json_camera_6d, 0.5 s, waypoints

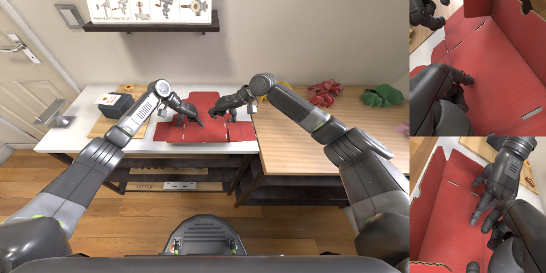R 75 -69 624, -5 59 81, -96 -24 12, 27, tips 16 18 106, 16 76 107, 6 44 74, -10 40 66, -21 39 60. L -72 -54 696, -1 59 81, -100 2 -3, 73, tips 15 12 123, 15 -108 123, 6 -43 74, -10 -40 66, -21 -39 60. Base. Camera 537, 0 -60 -80
{"right": {"position": [0.075, -0.069, 0.624], "rotation": [-0.267, 0.772, -0.577, -0.962, -0.244, 0.120], "gripper": 0.027, "thumb": [0.016, 0.018, 0.106], "index": [0.016, 0.076, 0.107], "middle": [0.006, 0.044, 0.074], "ring": [-0.010, 0.040, 0.066], "little": [-0.021, 0.039, 0.060]}, "left": {"position": [-0.072, -0.054, 0.696], "rotation": [0.035, 0.807, -0.590, -0.999, 0.020, -0.033], "gripper": 0.073, "thumb": [0.015, 0.012, 0.123], "index": [0.015, -0.108, 0.123], "middle": [0.006, -0.043, 0.074], "ring": [-0.010, -0.040, 0.066], "little": [-0.021, -0.039, 0.060]}, "base": [0.000, 0.000, 0.000]}

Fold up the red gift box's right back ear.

{"right": {"position": [0.144, -0.112, 0.696], "rotation": [-0.312, 0.762, -0.568, -0.950, -0.271, 0.158], "gripper": 0.026, "thumb": [0.017, 0.019, 0.106], "index": [0.016, 0.075, 0.107], "middle": [0.006, 0.044, 0.075], "ring": [-0.010, 0.040, 0.066], "little": [-0.021, 0.039, 0.060]}, "left": {"position": [-0.072, -0.043, 0.705], "rotation": [0.031, 0.799, -0.600, -0.999, 0.006, -0.044], "gripper": 0.069, "thumb": [0.014, 0.008, 0.124], "index": [0.018, -0.111, 0.121], "middle": [0.006, -0.044, 0.074], "ring": [-0.010, -0.040, 0.067], "little": [-0.021, -0.039, 0.060]}, "base": [0.000, 0.000, 0.000]}
